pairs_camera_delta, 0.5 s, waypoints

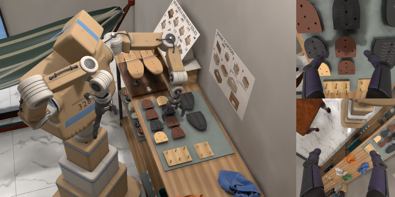R -173 103 1463, -1 70 72, 51 -62 60, 126, tips 0 -74 146, 0 74 147. L 144 106 2064, -2 70 72, 95 -20 22, 94, tips 0 57 146, 0 -53 147. Base. Camera 1619, 1 -70 -72

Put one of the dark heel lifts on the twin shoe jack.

R: position x=-4 y=+6 z=-6 rotation rx=-0.3 ry=-0.1 rz=+0.2 index index_x=+0 index_y=+0 index_z=+0 | L: position x=+0 y=+2 z=+2 rotation rx=-0.1 ry=+0.3 rz=+0.0 grip=-25 thumb thumb_x=+0 thumb_y=-11 thumb_z=+0 index index_x=+0 index_y=+20 index_z=-1 | base forward=+0 left=+0 turn_left=+0.0
